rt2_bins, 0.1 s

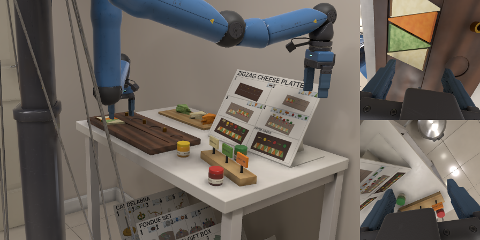R 716 -44 272, 0 0 -100, 0 -100 0, 94. L 122 511 57, 0 1 -100, 87 50 0, 85. Base. Camera 131 -1271 520, 13 96 -26, 99 -13 2

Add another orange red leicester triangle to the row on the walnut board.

0 128 128 128 128 128 128 0 130 128 129 128 128 128 25 128 128 128
